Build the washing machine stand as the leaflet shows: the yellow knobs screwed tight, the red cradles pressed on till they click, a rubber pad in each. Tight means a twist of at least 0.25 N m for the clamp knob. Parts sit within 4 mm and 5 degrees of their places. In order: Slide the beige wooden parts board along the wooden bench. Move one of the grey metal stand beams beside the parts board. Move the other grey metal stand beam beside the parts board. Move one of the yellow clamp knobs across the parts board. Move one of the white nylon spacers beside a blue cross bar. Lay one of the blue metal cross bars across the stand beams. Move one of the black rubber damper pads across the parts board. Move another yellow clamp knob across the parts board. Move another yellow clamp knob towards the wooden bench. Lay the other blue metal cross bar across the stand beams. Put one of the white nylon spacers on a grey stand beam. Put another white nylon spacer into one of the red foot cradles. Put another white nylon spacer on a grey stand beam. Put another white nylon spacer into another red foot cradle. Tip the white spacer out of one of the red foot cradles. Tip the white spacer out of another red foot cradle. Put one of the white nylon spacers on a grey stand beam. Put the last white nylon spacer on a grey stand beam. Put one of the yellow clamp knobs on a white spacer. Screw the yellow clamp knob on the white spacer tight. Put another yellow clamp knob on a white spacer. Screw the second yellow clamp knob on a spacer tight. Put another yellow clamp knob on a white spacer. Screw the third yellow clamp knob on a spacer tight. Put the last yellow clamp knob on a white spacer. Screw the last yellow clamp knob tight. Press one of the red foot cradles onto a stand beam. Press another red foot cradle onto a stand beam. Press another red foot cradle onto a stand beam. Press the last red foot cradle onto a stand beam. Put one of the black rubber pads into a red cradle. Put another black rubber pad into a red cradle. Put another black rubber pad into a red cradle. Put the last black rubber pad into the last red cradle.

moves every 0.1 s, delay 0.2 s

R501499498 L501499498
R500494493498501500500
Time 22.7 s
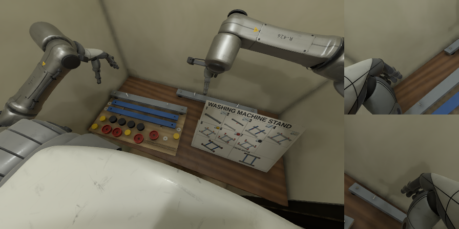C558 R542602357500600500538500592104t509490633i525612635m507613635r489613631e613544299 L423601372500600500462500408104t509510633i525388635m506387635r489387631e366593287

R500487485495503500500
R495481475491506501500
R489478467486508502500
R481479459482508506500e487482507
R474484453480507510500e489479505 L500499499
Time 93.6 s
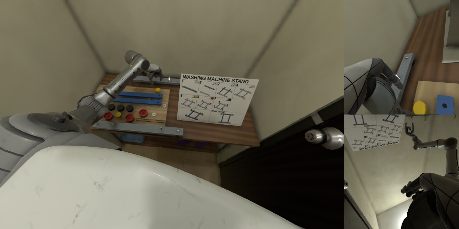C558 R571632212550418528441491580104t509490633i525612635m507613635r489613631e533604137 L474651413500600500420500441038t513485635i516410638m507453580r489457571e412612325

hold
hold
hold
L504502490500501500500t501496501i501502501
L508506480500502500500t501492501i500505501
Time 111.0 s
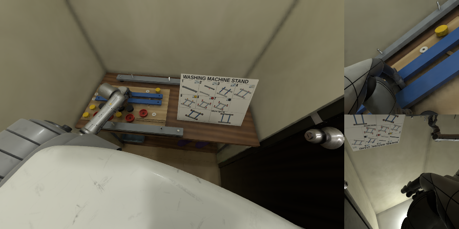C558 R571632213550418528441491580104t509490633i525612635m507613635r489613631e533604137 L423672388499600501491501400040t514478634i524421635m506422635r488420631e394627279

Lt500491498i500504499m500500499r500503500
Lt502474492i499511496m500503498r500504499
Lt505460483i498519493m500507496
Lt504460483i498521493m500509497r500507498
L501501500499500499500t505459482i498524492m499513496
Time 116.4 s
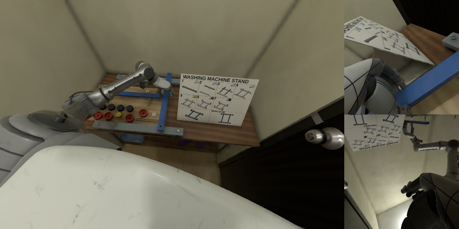C558 R571632212550418528441491580104t509490633i525612635m507613635r489613631e533604137 L491657381502600501401502511030t515472634i525426635m507426635r489426631e404607325

L501504498t505459482
Lt505459482
L500500499t505459482
Lt505459482
Lt505459482
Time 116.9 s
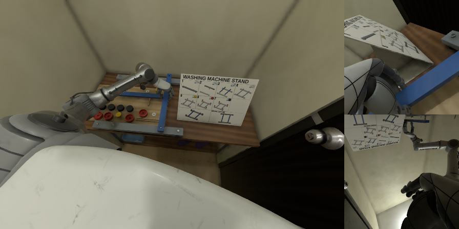C558 R571632212550418528441491580104t509490633i525612635m507613635r489613631e533604137 L491659381502600501401502511030t515472634i525426635m507426635r489426631e405608325

Lt505459482
L500501498t505459482
L500507498t505459482
L500511499t505459482
L500511499500499501500t505459482
L501509499t505459482
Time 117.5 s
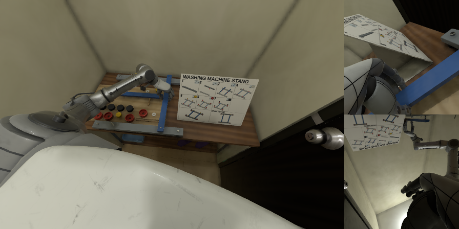C558 R571632212550418528441491580104t509490633i525612635m507613635r489613631e533604137 L490662381502600501401502511030t515472634i525426635m507426635r489426631e405608324

L501506498t505459482
L500503499t505459482
L500500499t505459482
Lt505459482
Lt505459482
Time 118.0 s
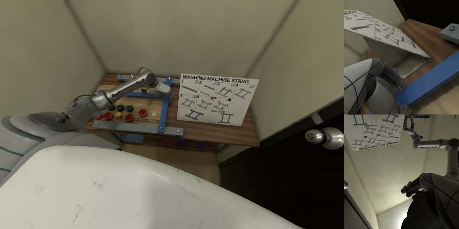C558 R571632212550418528441491580104t509490633i525612635m507613635r489613631e533604137 L490666382501600501400501510030t515472634i525426635m507426635r489426631e406610324

Lt505459482
L500500499t502478494i498512497m500506499r500504499
Lt500501500i500501500m500501500r500501500
Li500499500m500499500r500499500
hold
Lt500499500i500499500m500499500r500499500
Lt500500499i500499500m500499500r500499500
Lt499504500i500495500m500495500r500495500
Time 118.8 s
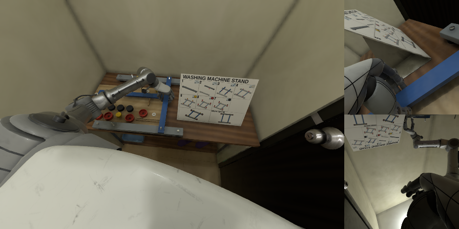C558 R571632213550418528441491580104t509490633i525612635m507613635r489613631e533604137 L490666382501600501400501510034t514474634i525424636m507424635r489424631e406610324

Lt499506500i500494500m500493500r500494500
Lt499504500i500496500m500496500r500496500
Lt500501500i499500500m499500500r499500500
L501496499i500502500m500502500r500501500
L501490499m500502500
L501481499
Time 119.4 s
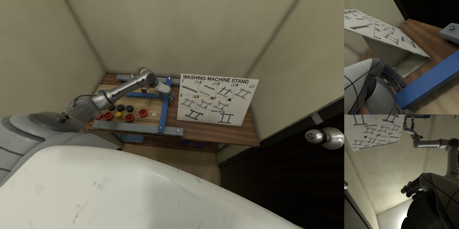C558 R571632213550418528441491580104t509490633i525612635m507613635r489613631e533604137 L490666382501600501400501510045t514479634i525419636m507418635r489419631e406610323

L500471499
L500467499
L500470498
L501479499
hold
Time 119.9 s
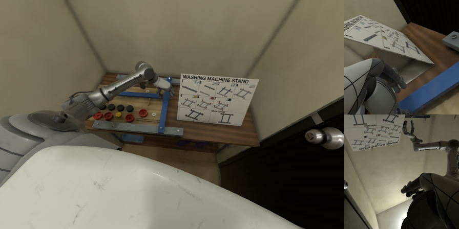C558 R571632212550418528441491580104t509490633i525612635m507613635r489613631e533604137 L490656381501600501400501510042t514479634i525420636m507420635r489419631e404606325

L501497499
hold
hold
Li499498500m500501500
Lt499507502i498490502m499509496r499506498
Lt497518502i495479502m499524478r499521486
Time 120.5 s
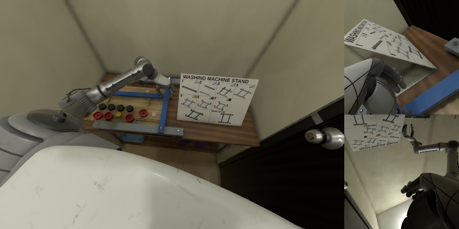C558 R571632212550418528441491580104t509490633i525612635m507613635r489613631e533604137 L491651381501600501400501510042t514479634i525420636m507420635r489419631e403604326

Lt496526499i495474499m500530457r500537460
Lt497523497i494479496m501521453r501529450
Lm501507470r501513462
Lt499507499r501500480
Li499499500m500500497r500499492
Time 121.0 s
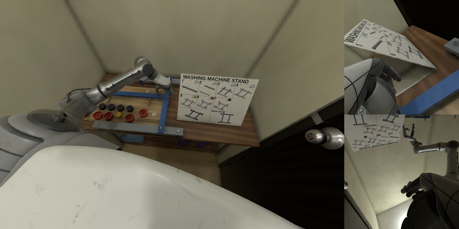C558 R571632212550418528441491580104t509490633i525612635m507613635r489613631e533604137 L491651381501600501400501510068t509506634i518390635m506453587r489457585e403604326

Lr500500496
hold
L497500499500499500500t501495501i500507501
L488501497500495500500t501491501i499510501e491504489
L476502496500490500500t502489501i500511501
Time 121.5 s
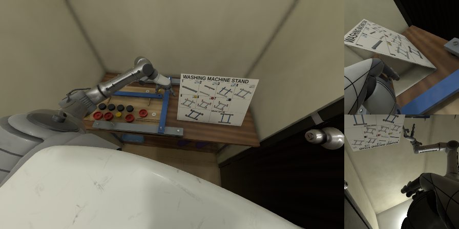C558 R571632212550418528441491580104t509490633i525612635m507613635r489613631e533604137 L491651381501600501400501510074t509510633i517388634m506453581r489457572e403604327

L461503494500485500500t502490500i500510500
L451505492500480500500t502490500i500510500
L444506491500477500500t502490500i500510500
L442507491500476500500t502491500i500504500
L441507492500476501500t501497500i500504500
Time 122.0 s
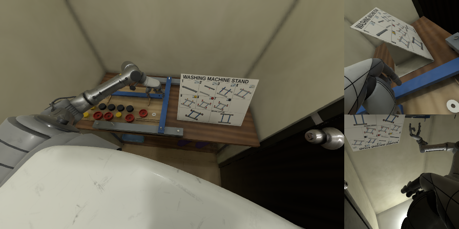C558 R571632212549418528441491580104t509490633i525612635m507613635r489613631e533604137 L473653379501600500401501485048t511494634i516406636m507453581r489457572e392605315

L441507492500476501500t501497500i500503500e471498453
L441507492500476501500t500496500i500506500m500500499r500500499
L441507491500475501500t500502500i500500499
L441507492500475501500t500499500i500499500
L443507492500476501500i500498500
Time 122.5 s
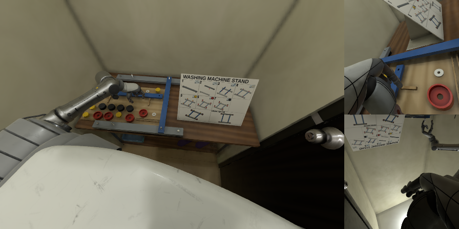C558 R571632213549418528441491580104t509490633i525612635m507613635r489613631e533604137 L442656376501600501417501445037t513486634i516414636m507453580r489457571e375603292

L448507493500478501500m500500501e495504463
L455506494500481501500i500501500e499506469
L467504496500486502500
L479503497500491502500
L491501499
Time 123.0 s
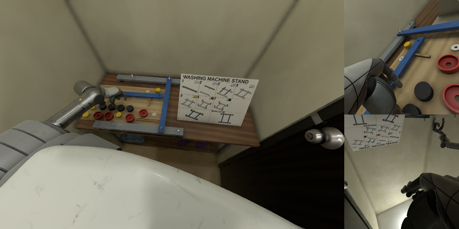C558 R571632213549418528441491580104t509490633i525612635m507613635r489613631e533604137 L416660372501600501444501417037t513486634i516412635m507453580r489457571e370604272

L498501500
hold
L501500500500499500500
hold
L501499500500500500500
L501499500
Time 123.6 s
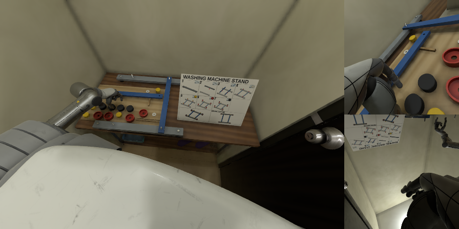C558 R571632213549418528441491580104t509490633i525612635m507613635r489613631e533604137 L412660372499600501449500414037t513486634i516412635m507453581r489457571e370604269

hold
hold
hold
L502500501
hold
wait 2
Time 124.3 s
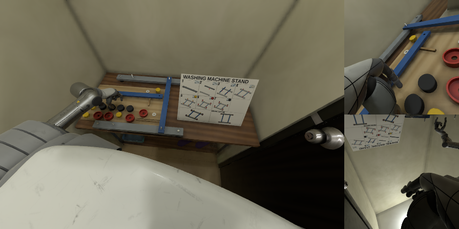C558 R571632213549418528441491580104t509490633i525612635m507613635r489613631e533604137 L412660372499600501449500414037t513486634i516412635m507453581r489457571e370605269

L501510501
L501520502
L501524502
L501520501500501500500
L502516500
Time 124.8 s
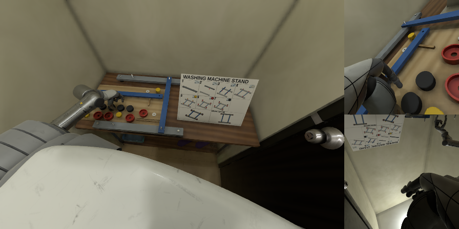C558 R571632213549418528441491580104t509490633i525612635m507613635r489613631e533604137 L412666373500600500449500414037t513486634i516413635m507453581r489457571e371606269

L501511499500500500500
L501505500
L501501500
hold
hold
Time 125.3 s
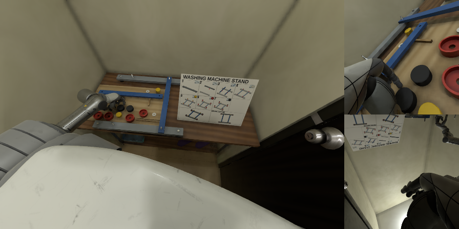C558 R571632213549418528441491580104t509490633i525612635m507613635r489613631e533604137 L412672373500600500448500414037t513486634i516413635m507453581r489457571e373609270

Lt500499500i500503500
Lt501496500i500507500
Lt501492500i500510500
Lt502491500i500511500
Lt502491500i500505500
Lt500496499i501507499m500500499
Lt501480495i503523493m500500497r500499498
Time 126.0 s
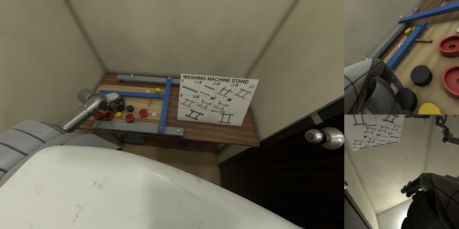C558 R571632213549418528441491580104t509490633i525612635m507613635r489613631e533604137 L412672373500600500448500414026t514479634i516421636m507453581r489457571e373609269

Lt503465488i505537485m500500496r500500497
L501495500t504459485i506540483r500500497
L501488500t504458485i502540483m500500497r500500497
L504477500t505459485i498540482m500500497r500500497
L509466502t505459485m500500497r500500497
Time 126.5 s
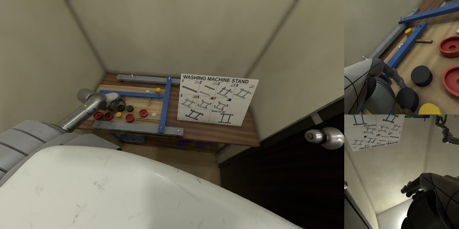C558 R571632213549418528441491580104t509490633i525612635m507613635r489613631e533604137 L412671373500600500448500414023t514478634i521424635m507453576r489457568e373609269

L524470506500502500500t505461486i505539484m500500497r500499497
L545486513500505500500t504463487i504537485m500500497r500499497
L561501517499506500500t504465488i505535487m500500497r500499497
L566506519500507500500t504467490i505532489m500500497e532526536
L561510517500506500500t504469491i505531490m500499497r500499498
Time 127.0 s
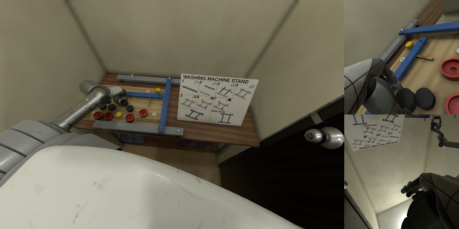C558 R571632213549418528441491580104t509490633i525612635m507613635r489613631e533604138 L425661376500600501445500417024t514478634i517424635m507453572r489455563e373608275

L551515514500505500500t503470491i505530490
L535517509500503500500t503472492i504529491r500498499
L517517504t503471492m500499499
L505515500t503470491i504530490
L501512499t503470492
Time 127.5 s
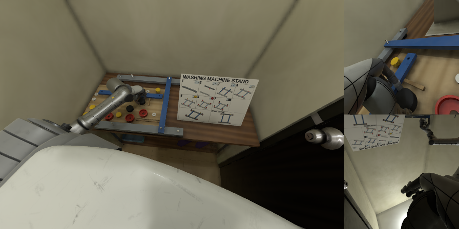C558 R571632213550418528441491580104t509490633i525612635m507613635r489613631e533604137 L450668383499600499438499422025t514478634i516424635m507452568r489454560e388619290

L501508499t503471492i505529491
L501503499t503471492
Lt503471492
Lt503470492i504530490
Lt503469491i504531489
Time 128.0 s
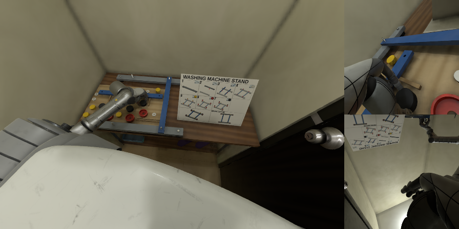C558 R571632213550418528441491580104t509490633i525612635m507613635r489613631e533604137 L450672383500600500438500422025t514478634i517423635m507451567r489453560e390621289

Lt501484497i501516496
L500501500t500500499i501500500
Lt500501500i500499500
L501500500
L501496499t500500501i500499500
L501492499t500501500
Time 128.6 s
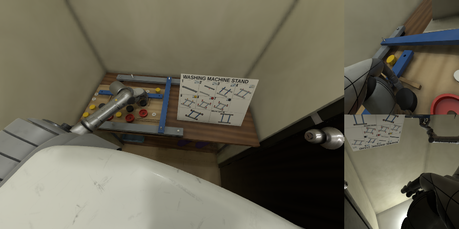C558 R571632213550418528441491580104t509490633i525612635m507613635r489613631e533604137 L450673383500600500438500422028t514480634i517421635m507451567r489453560e390621289

L497486498500499500500t499504500i500496500m500500501
L491480495501496500500t499506500i500492500m500501506r500502505
L478480488500489500500t499504500i499494500
L462486479500480500500m500500506r500501506
L452492472500474500500m500500506r500501506
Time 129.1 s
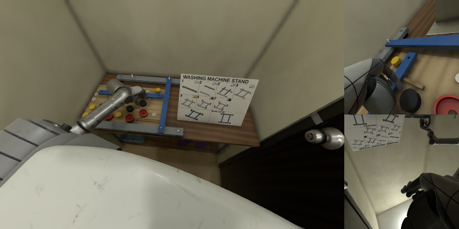C558 R571632212550418528441491580104t509490633i525612635m507613635r489613631e533604137 L447666382500600501441500419036t513485634i517415635m507452571r489454563e388620288

L448495465500472500500t500499500m500501506r500501505
L449495462500474501500r500501504e500507442
L453495462500477501500
L462496468500482501500m500500501
L474498476499487501500
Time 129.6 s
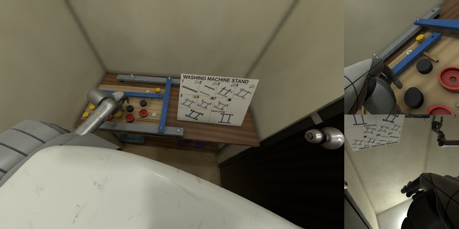C558 R571632213549418528441491580104t509490633i525612635m507613635r489613631e533604137 L423662366500600501481501402036t513485634i516414635m507453579r489456571e385622264

L485499485499492501500
L494500494
hold
L501500501
hold
